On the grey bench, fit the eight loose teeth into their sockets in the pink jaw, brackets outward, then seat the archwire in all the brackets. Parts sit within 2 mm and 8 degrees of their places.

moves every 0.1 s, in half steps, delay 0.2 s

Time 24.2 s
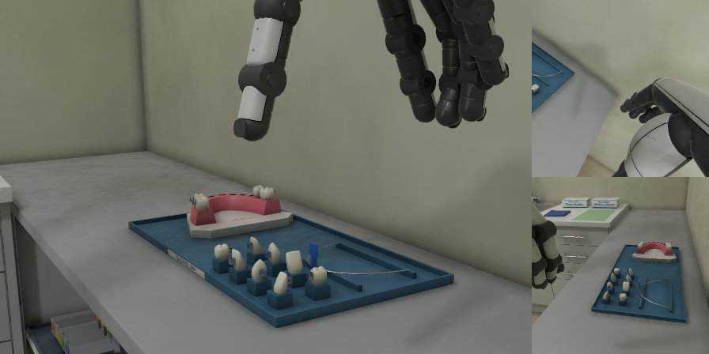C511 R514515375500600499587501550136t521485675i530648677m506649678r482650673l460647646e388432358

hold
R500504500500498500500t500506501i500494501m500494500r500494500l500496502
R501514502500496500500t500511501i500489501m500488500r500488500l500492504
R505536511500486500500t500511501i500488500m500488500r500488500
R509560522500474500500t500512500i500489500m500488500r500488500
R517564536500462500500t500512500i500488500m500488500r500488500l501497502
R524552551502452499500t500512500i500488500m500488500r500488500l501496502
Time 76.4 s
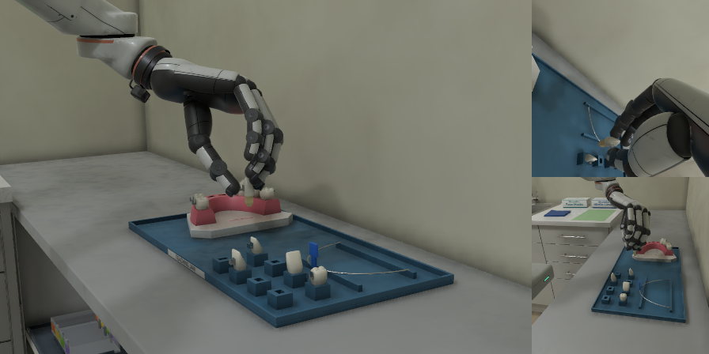C511 R489548490522587456597477504013t521550676i530585678m506584677r482580672l461583655e395461432

R456502607501530502500t502504499l500499500
R458502602501528502500
R461502592501526502500
R466502579501524502500
R473502566501520502500
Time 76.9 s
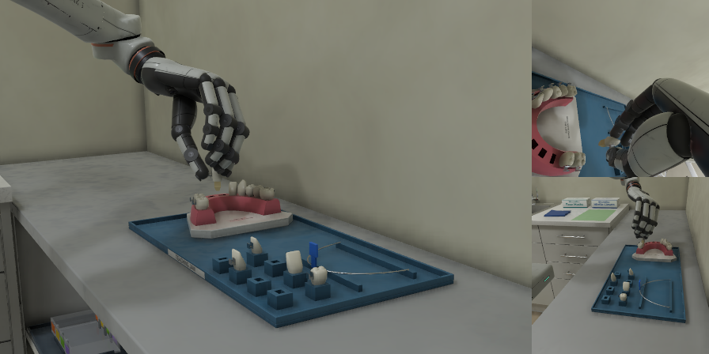C511 R476548520509588453594477476013t522550676i530585678m506584677r482580672l461582655e402479461

R481502547501516502500
R486506530500512500500
R492516512
R498522501
R500520496
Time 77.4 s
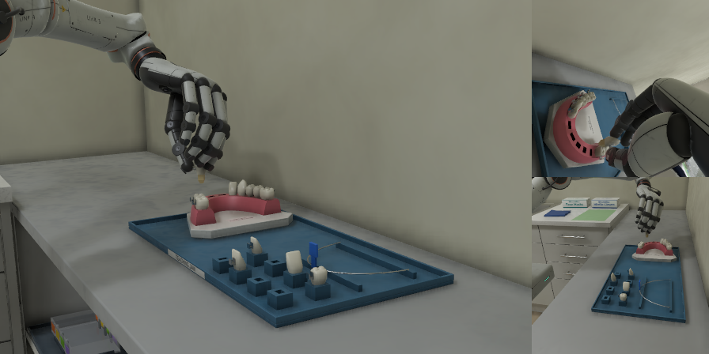C511 R470550534502588453590478462013t522550676i530585678m506584677r482580672l461582655e404494475

R501514497
hold
hold
hold
R498498496
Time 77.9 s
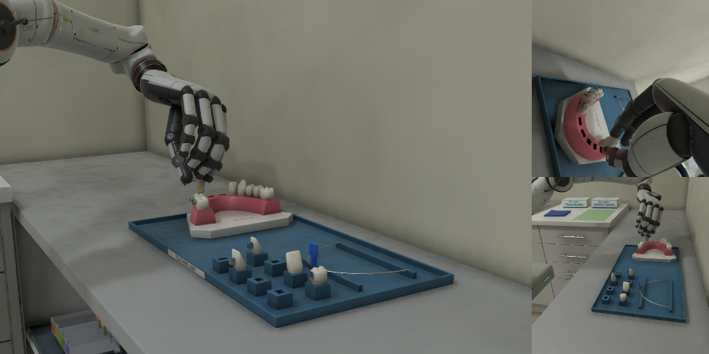C511 R470554534501588452590478462013t522550676i530585678m506584677r482580672l461582655e404495476

R498500496501502502500
R498504496
R498508496
R498508496
R498508496
R498510496
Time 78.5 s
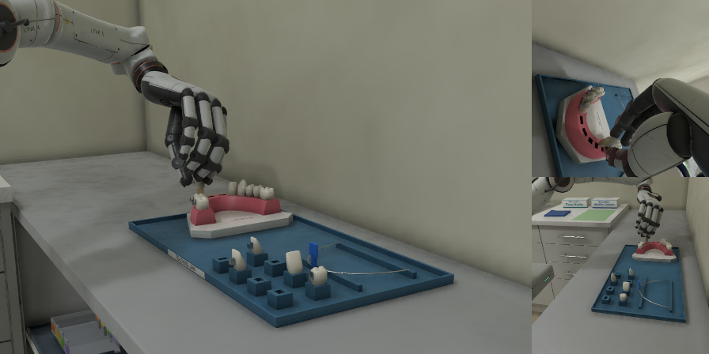C511 R470555534500588453590479461013t522550676i530585678m506584677r482580672l461582655e405495476

R499510498
R499508498
R499508498
R498508496
R498508496
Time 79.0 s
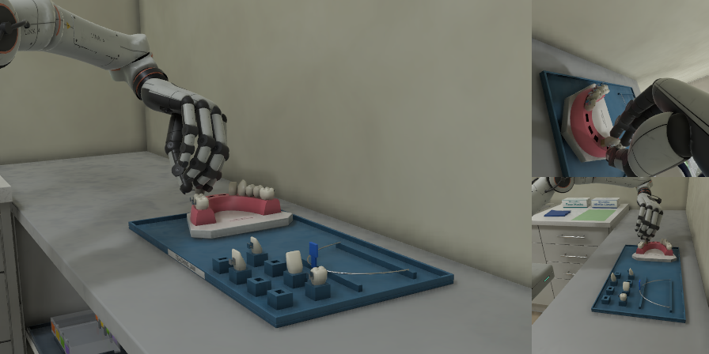C511 R470558534500588453589479461013t522550676i530585678m506584677r482580672l461582655e405496476

R500504496
R501502497502502499500
R499502498
hold
hold
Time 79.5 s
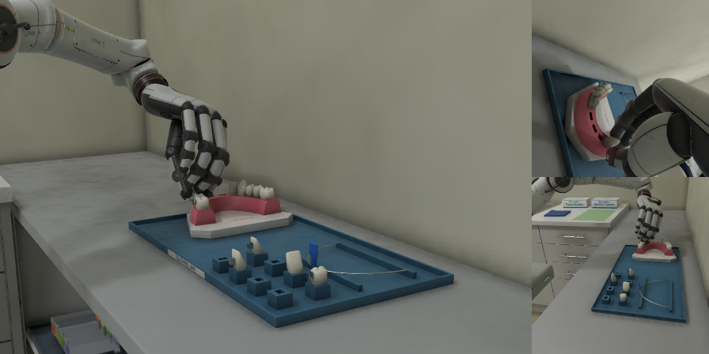C511 R470560534500588453589479460013t522550676i530585678m506584677r482580672l461582655e405496476

Rt500503499i500498500
Rt500501500i500499500
R498496496t500499500i500500499
Rt500498500i500501500m500502500r500502500l500502500
Rt500498500i500502500m500503500r500503500l500503500
